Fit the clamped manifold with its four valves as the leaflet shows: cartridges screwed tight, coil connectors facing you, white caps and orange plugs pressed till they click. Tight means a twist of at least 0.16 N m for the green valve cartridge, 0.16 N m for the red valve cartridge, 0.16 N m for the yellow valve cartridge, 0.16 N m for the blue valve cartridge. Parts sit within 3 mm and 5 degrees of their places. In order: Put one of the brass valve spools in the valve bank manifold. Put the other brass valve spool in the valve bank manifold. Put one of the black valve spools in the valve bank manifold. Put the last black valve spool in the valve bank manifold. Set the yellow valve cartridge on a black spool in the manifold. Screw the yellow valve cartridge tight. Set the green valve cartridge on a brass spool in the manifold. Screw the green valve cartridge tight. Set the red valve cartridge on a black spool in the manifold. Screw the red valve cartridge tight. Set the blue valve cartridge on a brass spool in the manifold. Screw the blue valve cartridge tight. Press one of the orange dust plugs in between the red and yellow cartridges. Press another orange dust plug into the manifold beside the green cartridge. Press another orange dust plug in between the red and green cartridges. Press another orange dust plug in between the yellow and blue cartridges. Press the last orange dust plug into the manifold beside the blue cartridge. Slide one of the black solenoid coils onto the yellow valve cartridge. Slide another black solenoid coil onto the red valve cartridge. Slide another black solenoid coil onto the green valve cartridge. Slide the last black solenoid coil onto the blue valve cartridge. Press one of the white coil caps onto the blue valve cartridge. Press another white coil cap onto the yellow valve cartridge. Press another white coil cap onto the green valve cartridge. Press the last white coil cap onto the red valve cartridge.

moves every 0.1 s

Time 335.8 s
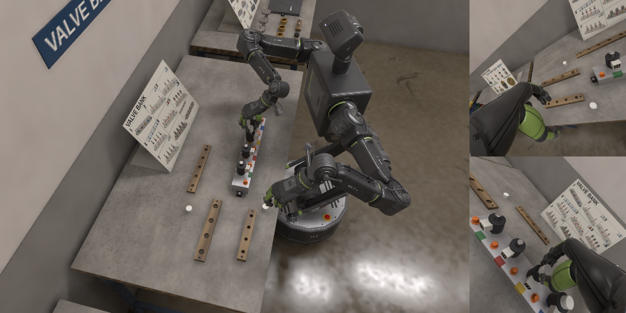C552 R517766495497600499401497490015t515530624i524558626m506562625r490543556l478542551e515711570 L538747394500600501599500512055t515488625i523419626m507418625r490460566l479460559e627736390

R501506501t501514495m500492496
R501505502t501517495i498492497m500491496
R501505502t501514496i498493497m500492496
R501505501
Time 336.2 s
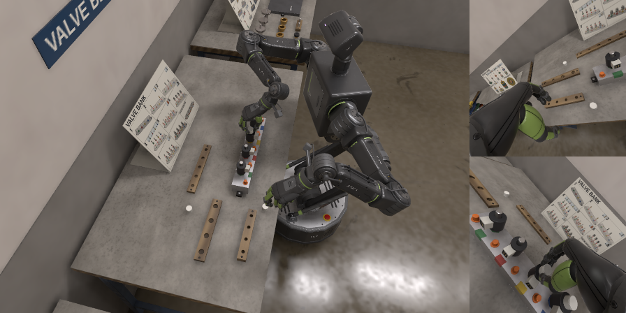C552 R517769495497600499401497490015t515530624i524558625m507562625r490543556l478542551e515713569 L538747394500600501599500512055t515488625i523419626m507418625r490460566l479460559e627736390

R501506501t501517495i498492497m499491496
R501506502t502520493i498491497m499490496
R501506502t502521493i498490497
Rm500489496
hold
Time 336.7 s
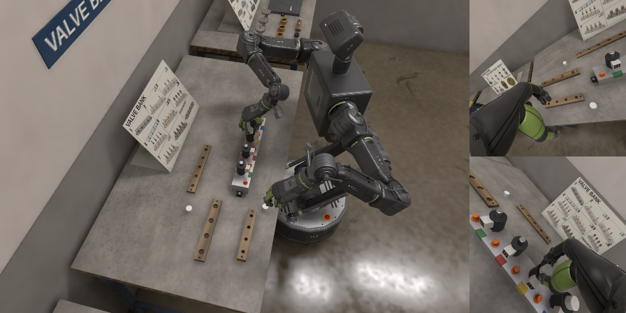C552 R517769495497600499401496490014t515530624i523558625m506562624r490543556l478542551e515713569 L538747395500600501599500512055t515488625i523419626m507418625r490460566l479460559e627736390

hold
R501504502t501512497i499494498m499494498 L498507506500505500500t500495500i500505500m500505500
Rt500501500i500499500m500499500 L496517511500511500500
R501504502t500498500i500502500m500502500 L494528517500519500500t500495500i500505500m500505500
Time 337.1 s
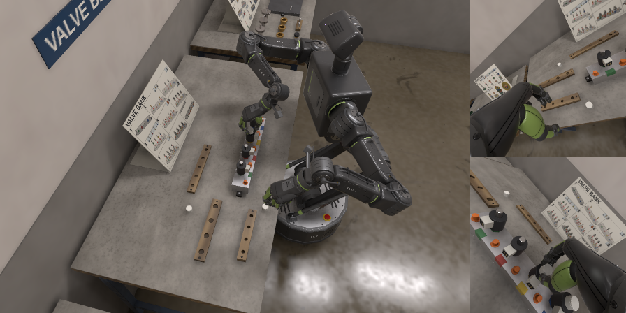C552 R517769495497600499401497490016t515529624i524558626m506563625r490543556l478542551e515713569 L537753397500600501600500501046t515484625i523423626m507423625r490460566l479460559e628737390

Rt500496500i500504500m500504500 L493535521499527501500m500501500
Rt500491500i501514500m500509500r500499502l500499501 L493536522500531501500t500491499i500505499m500504499r500500498l500500499
R501499502t500487500i501519499m500515500r500498504l500499503 L493535522500532501500t500497500i500502500m500502500r500500499l500501501
R500489503t500492500i500520499m500510501r500497505l500499503 L492535522500533501500t500501500i500499500m500501500r500500501
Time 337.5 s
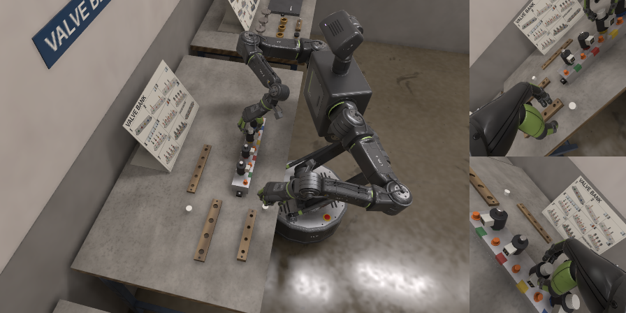C552 R517770495497600500401497490041t515519624i525574625m507575625r490541559l478541553e515714569 L534769407499600501590501456037t515479624i523427625m507426625r490460565l479461559e629736390

R499478506i499510499r500499506l501499506 L492535521501532501500t500503500r500500501
R499473522i499501500 L493536521501530501500m500499500
R498473541i500497501r500500504e504486541 L494535520500526501500
R497480555i500497501l500500502e507489556 L497527515500517501500
